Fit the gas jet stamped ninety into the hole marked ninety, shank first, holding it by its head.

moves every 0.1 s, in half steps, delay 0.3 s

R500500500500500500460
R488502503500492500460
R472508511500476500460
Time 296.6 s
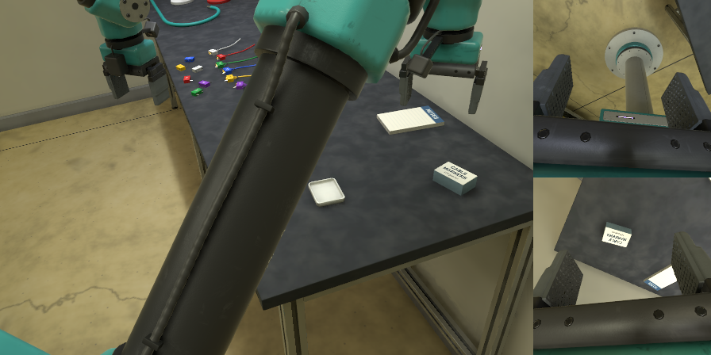C536 R559595421500600500411500545094 L426599462499600500589500455094

R446516521500456500460
R421524530500438500463
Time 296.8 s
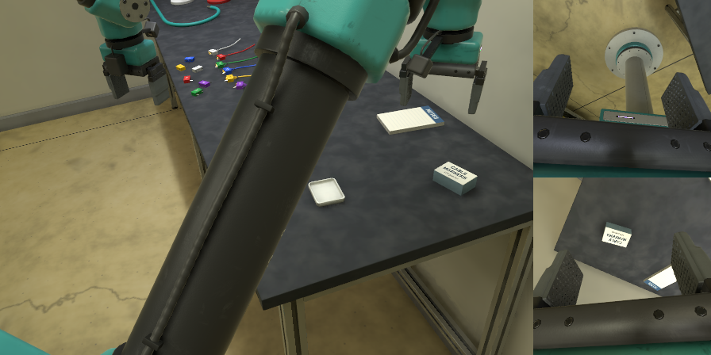C536 R559595421500600500411500545089 L426599462499600500589500455094

R401530538500424500500
R393536540500418500500
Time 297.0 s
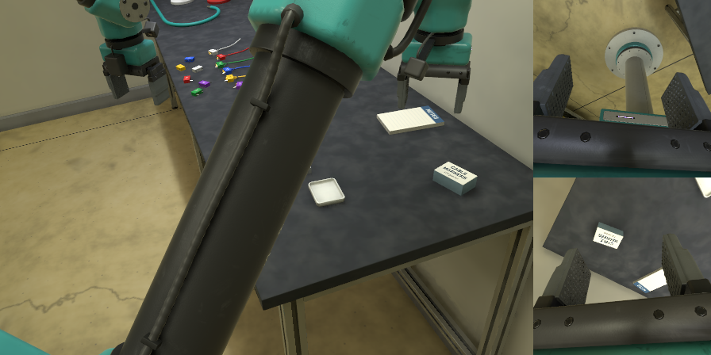C536 R555596423500600500406500534071 L426599462499600500589500455094

R387542542500416500500
R389544541500418500500
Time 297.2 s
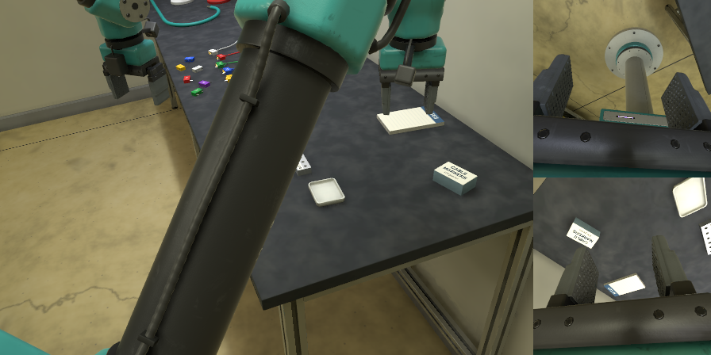C536 R542600427500600499400500500048 L426599462499600500589500455094

R396544538501420502500
R396548538501418502500
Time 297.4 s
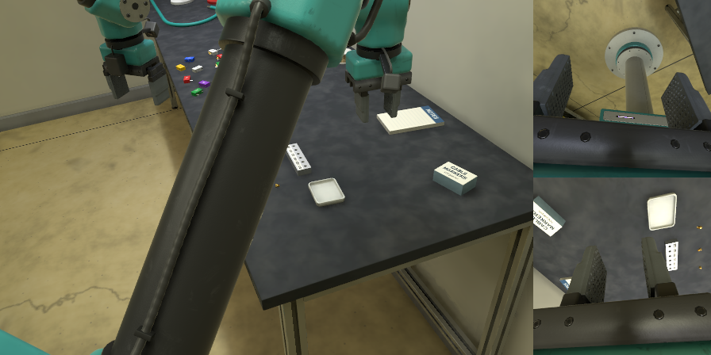C536 R533603431500600499403500476038 L426599462499600500589500455094

R403554537500418500500
R408560535502418499500
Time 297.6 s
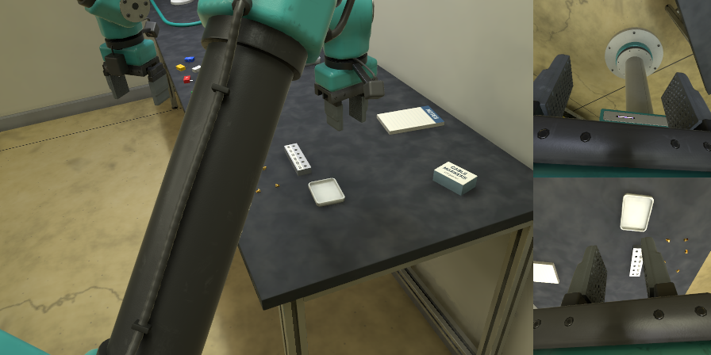C536 R521608435501600499415500447038 L426599462499600500589500455094

R416564533503418501500
R421570530501416502500
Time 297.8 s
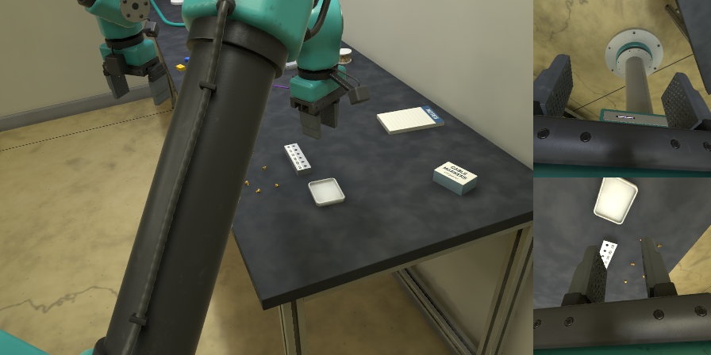C536 R509614440500600499436500423038 L426599462499600500589500455094

R438572523500420500500
R452570516500426500500
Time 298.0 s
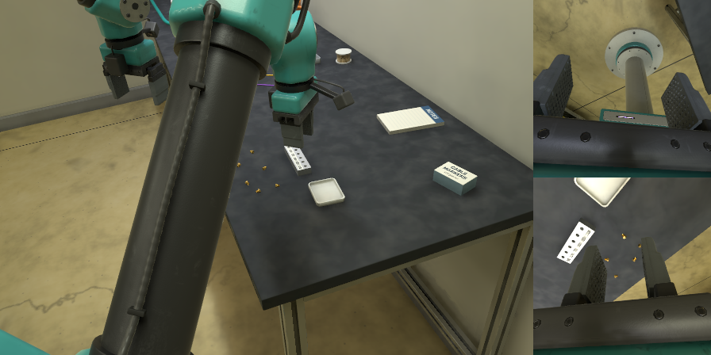C536 R500621443501600500463500407038 L426599462499600500589500455094

R469564510500442500500
R481556507500462500500
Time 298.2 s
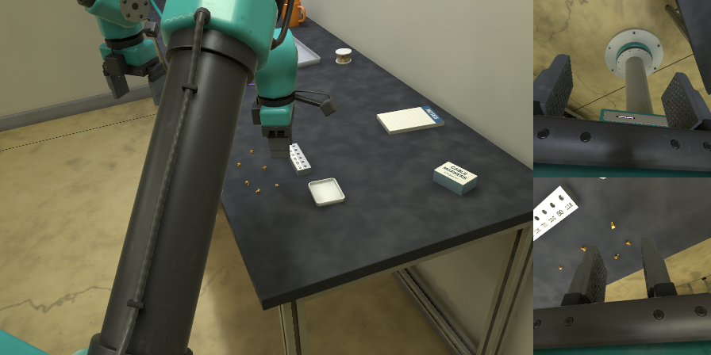C536 R491629446500600500495500400038 L426599462499600500589500455094

R491542504501478502500
R496528502
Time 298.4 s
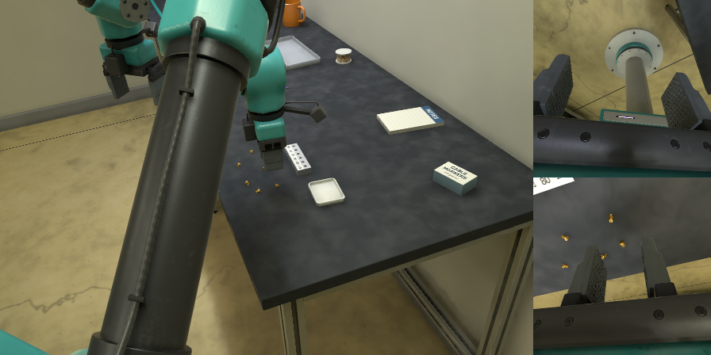C536 R487636448500600500521500402038 L426599462499600500589500455094

R500516500
hold
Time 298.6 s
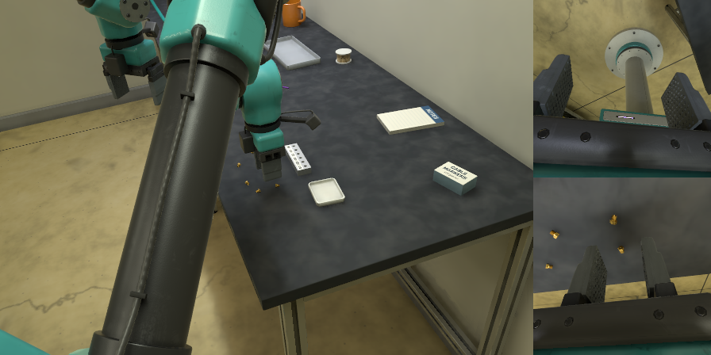C536 R485642448500600499533499406038 L426599462499600500589500455094

hold
R500500500500500500480
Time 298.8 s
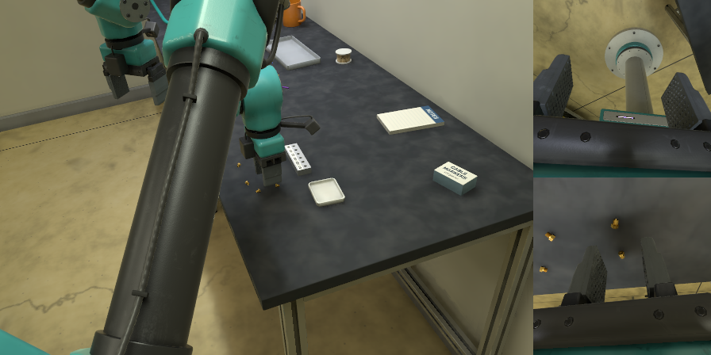C536 R485645449500600500535500406038 L426599462499600500589500455094

R496506502
R493514503
R491520504
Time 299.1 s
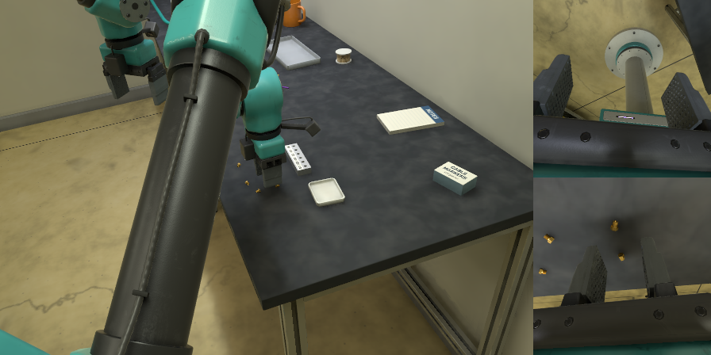C536 R485645449500600500535500406038 L426599462499600500589500455094

R493524503
R496524502
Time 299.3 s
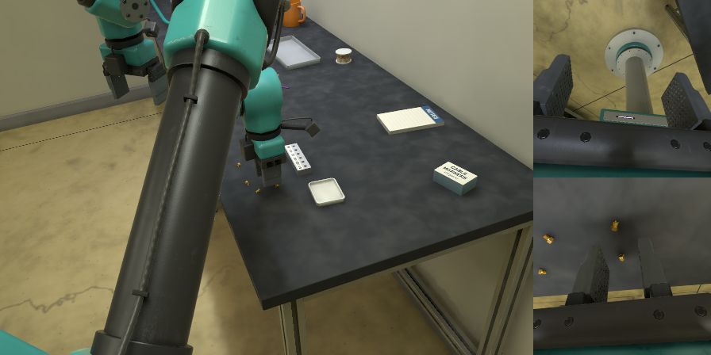C536 R485646449500600500535500406028 L426599462499600500589500455094

R498522501
R500516500
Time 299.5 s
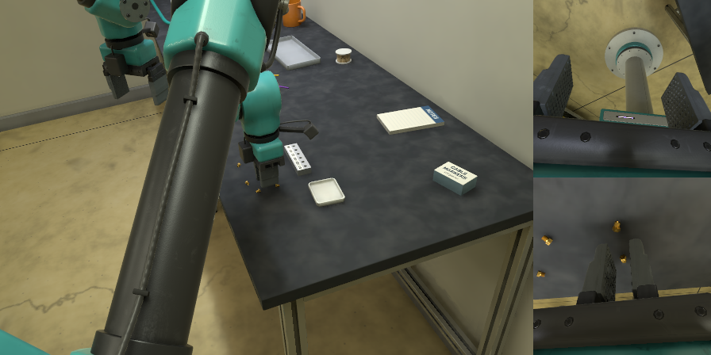C536 R484648449500600500535500406018 L426599462499600500589500455094

R500510500
hold
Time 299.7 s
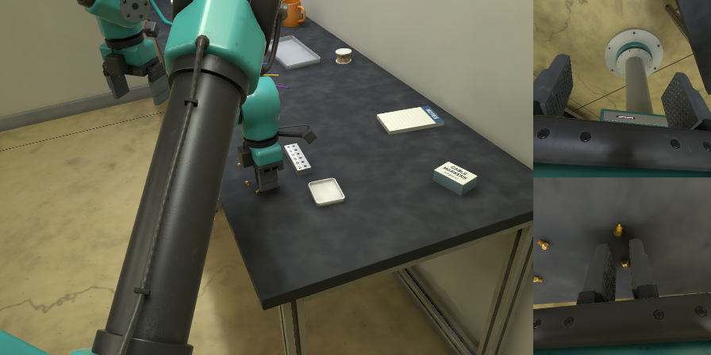C536 R483650449500600500535500406018 L426599462499600500589500455094

R500502500
hold
